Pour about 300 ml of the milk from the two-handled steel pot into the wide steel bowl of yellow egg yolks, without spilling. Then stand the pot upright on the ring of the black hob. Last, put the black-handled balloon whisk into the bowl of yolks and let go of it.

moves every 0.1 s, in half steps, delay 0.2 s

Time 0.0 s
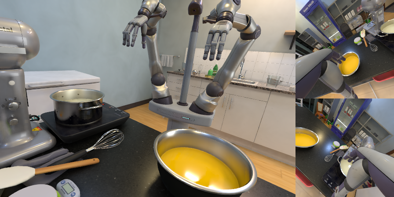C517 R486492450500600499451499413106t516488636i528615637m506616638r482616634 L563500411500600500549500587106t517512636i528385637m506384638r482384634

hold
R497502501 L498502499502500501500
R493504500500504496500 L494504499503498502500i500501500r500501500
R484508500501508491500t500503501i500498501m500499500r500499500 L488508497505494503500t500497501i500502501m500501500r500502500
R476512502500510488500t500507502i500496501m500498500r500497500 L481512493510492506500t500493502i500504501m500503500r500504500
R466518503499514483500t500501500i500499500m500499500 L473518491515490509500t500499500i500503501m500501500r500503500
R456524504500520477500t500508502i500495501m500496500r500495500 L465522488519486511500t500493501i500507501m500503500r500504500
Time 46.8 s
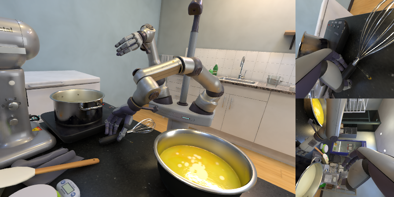C517 R467504436424556467529483406039t516524637i525579638m505579638r486580634 L472589394474587459564485425039t517476637i525421638m506421638r486420634

hold
Lt500497500i500503500m500503500r500503500
Lt500491500i499509500m500509500r501509500
Lt500489500i499511500m500512500r501511500
Lt500496500i500503500m500501500r501506500
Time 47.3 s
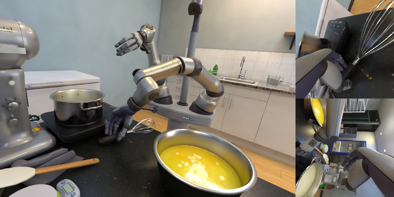C517 R467504436424556467529483406039t516524637i525579638m506579638r486580634 L472589394473587459565485425037t517475637i525422638m506422638r486421634

L500502500t501492498i500503499m500500499r500504500
Lt501487496i500504498m500502498r500501500
L500500500t501488496
L500494500t501490497i500506498m500505498
L502484501t500492498m500506498r500502500
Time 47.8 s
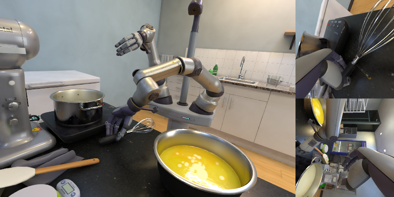C517 R467504436424556467529483406039t516524637i525579638m506579638r486580634 L472590394474587459565485425022t517466636i524429638m506427637r487431634

L503466499t500494499
L507454497m500505499
L512444496t500492498
L518440494t500489497
L519444495t501487497i500506499m500505499
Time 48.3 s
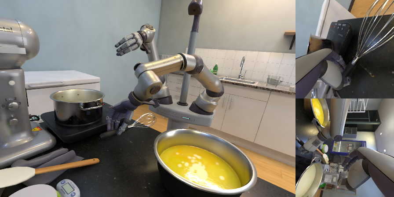C517 R467504436424556467529483406039t516524637i525579638m505579638r486580634 L473582393474587459564485425022t517468636i524430637m505428637r487433634

L520452494t501487496i499507498m500505498
L516464496m500506498
L511480497t500487497i499509498m500507498r500501500
L504490498
hold
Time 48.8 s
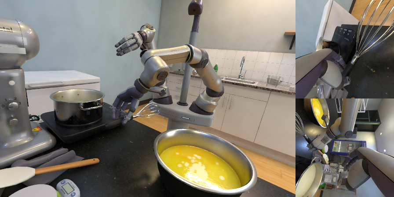C517 R467504436424556467529483406039t516524637i525579638m505579638r486580634 L478569392473587459565485425021t517466636i524430637m506428638r487433634

hold
hold
L503490499498500503500
L505478496495502504500
L511462481491502506500
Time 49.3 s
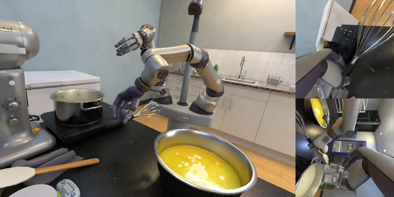C517 R467504436424556467529483406039t516524637i525579638m505579638r486580634 L478568392473587459565485425021t517467637i524430638m506428638r487434634

L520450468488500509500
L534444448486500508500
L540444433484500504500
L546450425482498503500
L547458426484496504500
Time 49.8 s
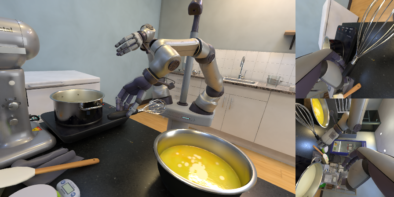C517 R467504436424556467529483406039t516524637i525579638m506579638r486580634 L484556382468581451565481426021t517467637i524430638m506428638r487434634

L554462423484496504500
L554464423484496504500
L557468422482496506500
L557476425481496507500
L560480424482496510500
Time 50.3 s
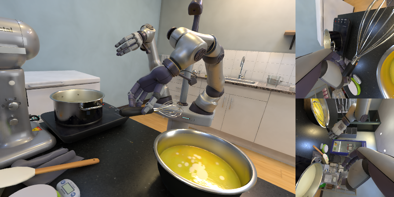C517 R467504436424556467529483406039t516524637i525579638m505579638r486580634 L498544360466570437568472432021t517467637i524430638m506428638r487434634

L562486421481496512500
L564496422482494515500
L565508425482490517500
L565530432486486519500
L559550445491484518500
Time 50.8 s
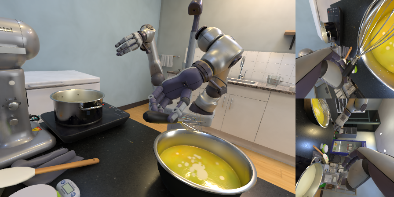C517 R467504436424556467529483406039t516524637i525579638m505579638r486580634 L515541338462554425575470441021t517467637i524430638m505428638r487434634

L552566457500482516500
L540570473506482513500
L528564484509484508500
L519552493509490505500
L511544497509492505500
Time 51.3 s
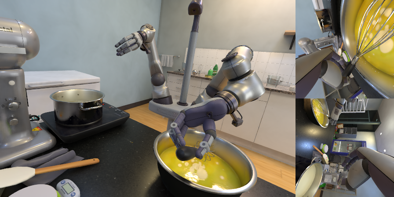C517 R467504436424556467529483406039t516524637i525579638m505579638r486580634 L529556326468547418587480455021t517467637i524430638m506428638r487434634

L509536501508494502500
L506528501506496501500
L504522500506496501500
L502514501
L502510501
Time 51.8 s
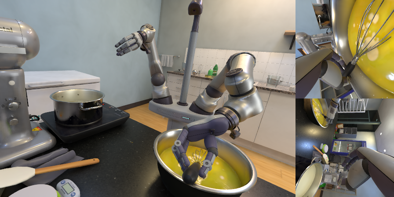C517 R467504436424556467529483406039t516524637i525579638m506579638r486580634 L532566325472552420590486459021t517467637i524430638m506428638r487434634

L502510501503500499500t500486496i500507498m500507497r500502499
R500500500
hold
hold
Lt503486496r500501500
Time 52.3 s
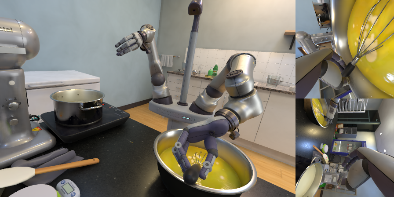C517 R467504436424556467529483406039t516524637i525579638m505579638r486580634 L532567325472553420591487460021t515467637i524431638m506428638r487434633

Lt502488496i500506498
Lt501494499i500502499m500503499
Lt499500500i500499500m500499500r500500499
Lt500501500r500499500
Lt500501500i500498500m500498500r500498500
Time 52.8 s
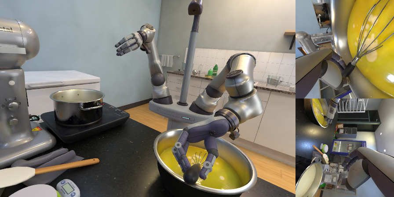C517 R467504436424556467529483406039t516524637i525579638m505579638r486580634 L532567325472553420591487460022t515468637i524431637m506428638r487434633

Lt500502500i500497500m500498500r500497500
Lt500504500i500495500m500496500r500496500
Lt501510500i501490500m500491500r499491500
Lt502509500m500493500r499490500
Lm500496500r499489501
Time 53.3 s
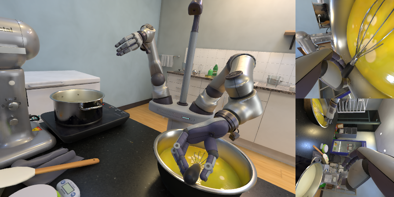C517 R467504436424556467529483406039t516524637i525579638m506579638r486580634 L532568325472554420591487460030t514471637i524426638m506424638r486429633

hold
Lr500497500
hold
L500496504
L502490508
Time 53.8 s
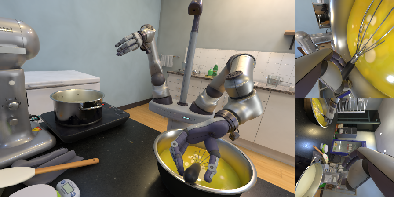C517 R467504436424556467529483406039t516524637i525579638m505579638r486580634 L532568325472554420591487460044t516479637i525419638m506418638r485418634

L506478520
L509468531
L514454543
L516448552
L516442559
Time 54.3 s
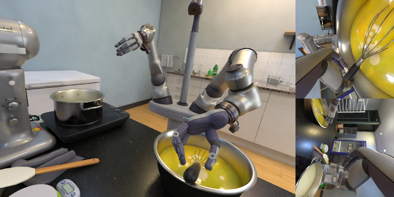C517 R467504436424556467529483406039t516524637i525579638m506579638r486580634 L534562331472553420591487460044t516479637i525419638m506418638r485418633

L515442560
L515444560
L513446559
L513450555
L510458546
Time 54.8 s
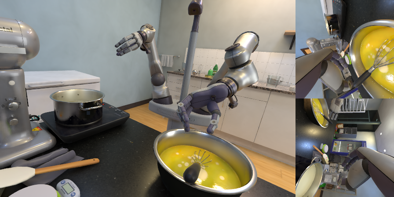C517 R467504436424556467529483406039t516524637i525579638m505579638r486580634 L538547347472553420591487460044t516479637i525419638m505418638r485418633

L506472532
L505482519
L504492509
L501496503
hold
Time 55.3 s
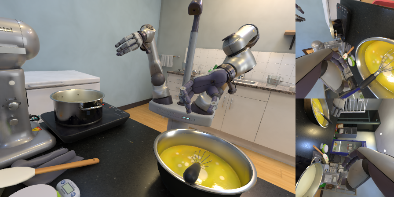C517 R467504436424556467529483406039t516524637i525579638m506579638r486580634 L540538357472554420591487460044t516479637i525419638m505418638r485418633

hold
L500500500
hold
hold
hold
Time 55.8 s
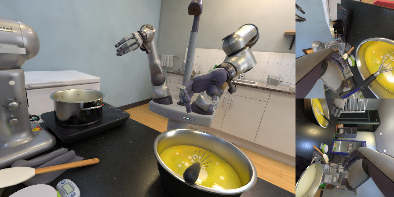C517 R467504436424556467529483406039t516524637i525579638m505579638r486580634 L540538357472554420591487460044t516479637i525419638m506418638r485418633

hold
hold
hold
hold
hold
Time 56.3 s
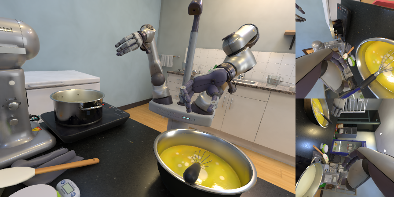C517 R467504436424556467529483406039t516524637i525579638m506579638r486580634 L540538357472554420591487460044t516479637i525419638m505418638r485418633

hold
hold
hold
hold
hold
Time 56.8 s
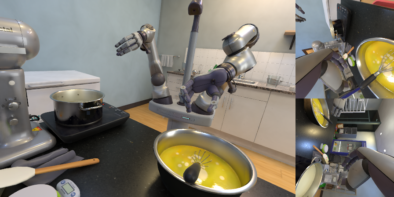C517 R467504436424556467529483406039t516524637i525579638m505579638r486580634 L540538357472554420591487460044t516479637i525419638m505418638r485418633

hold
hold
hold
hold
hold
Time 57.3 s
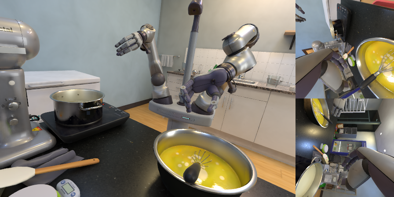C517 R467504436424556467529483406039t516524637i525579638m506579638r486580634 L540538357472554420591487460044t516479637i525419638m506418638r485418633

hold
hold
hold
hold
hold
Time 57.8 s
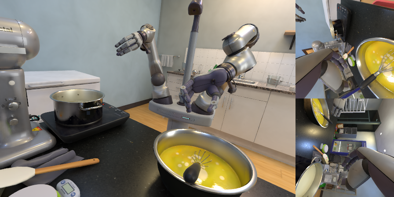C517 R467504436424556467529483406039t516524637i525579638m505579638r486580634 L540538357472554420591487460044t516479637i525419638m506418638r485418633

hold
hold
hold
hold
hold
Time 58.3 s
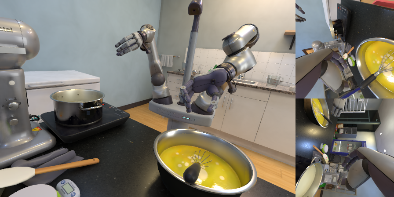C517 R467504436424556467529483406039t516524637i525579638m506579638r486580634 L540538357472554420591487460044t516479637i525419638m505418638r485418633

hold
hold
hold
hold
hold
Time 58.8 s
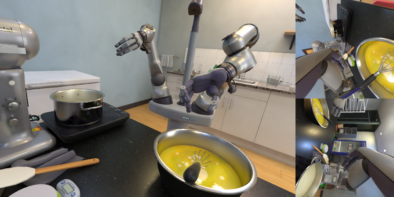C517 R467504436424556467529483406039t516524637i525579638m506579638r486580634 L540538357472554420591487460044t516479637i525419638m505418638r485418633

hold
hold
hold
hold
hold
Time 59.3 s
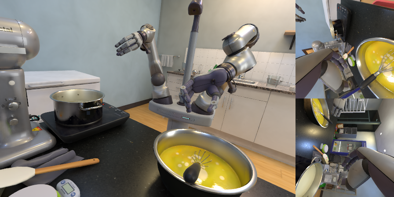C517 R467504436424556467529483406039t516524637i525579638m505579638r486580634 L540538357472554420591487460044t516479637i525419638m506418638r485418633

hold
hold
hold
hold
hold
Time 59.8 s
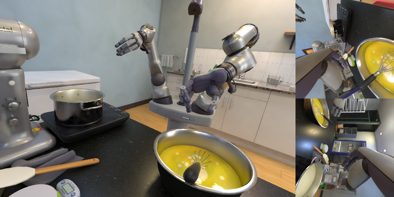C517 R467504436424556467529483406039t516524637i525579638m506579638r486580634 L540538357472554420591487460044t516479637i525419638m505418638r485418633

hold
hold
hold
hold
hold
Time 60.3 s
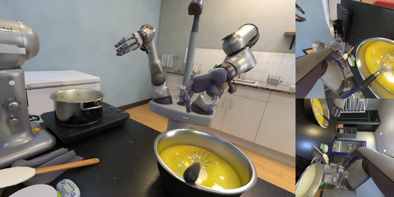C517 R467504436424556467529483406039t516524637i525579638m505579638r486580634 L540538357472554420591487460044t516479637i525419638m506418638r485418633

hold
hold
hold
hold
hold
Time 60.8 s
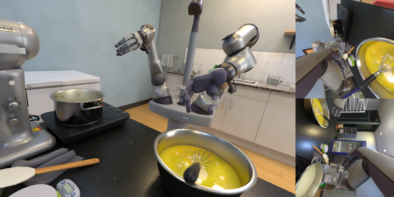C517 R467504436424556467529483406039t516524637i525579638m506579638r486580634 L540538357472554420591487460044t516479637i525419638m505418638r485418633

hold
hold
hold
hold
hold
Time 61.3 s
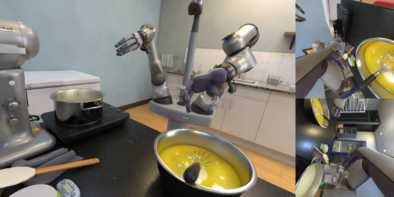C517 R467504436424556467529483406039t516524637i525579638m505579638r486580634 L540538357472554420591487460044t516479637i525419638m506418638r485418633

hold
hold
hold
hold
hold
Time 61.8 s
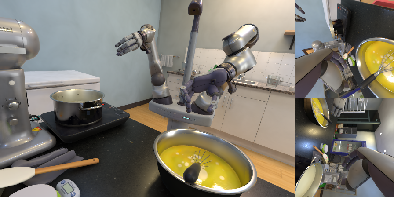C517 R467504436424556467529483406039t516524637i525579638m505579638r486580634 L540538357472554420591487460044t516479637i525419638m505418638r485418633

hold
hold
hold
hold
hold
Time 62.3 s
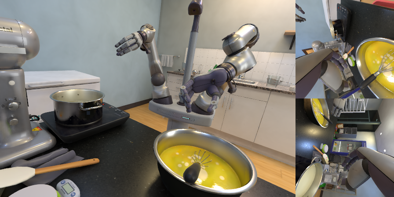C517 R467504436424556467529483406039t516524637i525579638m506579638r486580634 L540538357472554420591487460044t516479637i525419638m506418638r485418633

hold
hold
hold
hold
hold
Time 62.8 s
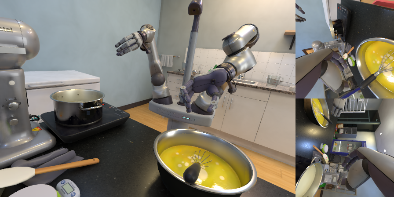C517 R467504436424556467529483406039t516524637i525579638m506579638r486580634 L540538357472554420591487460044t516479637i525419638m506418638r485418633

hold
hold
hold
hold
hold
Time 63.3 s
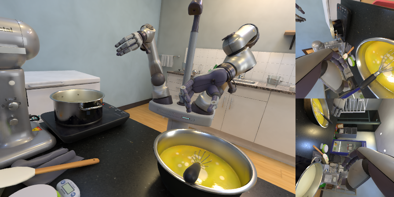C517 R467504436424556467529483406039t516524637i525579638m506579638r486580634 L540538357472554420591487460044t516479637i525419638m505418638r485418633

hold
hold
hold
hold
hold
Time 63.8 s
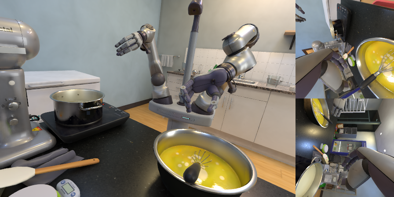C517 R467504436424556467529483406039t516524637i525579638m505579638r486580634 L540538357472554420591487460044t516479637i525419638m506418638r485418633

done
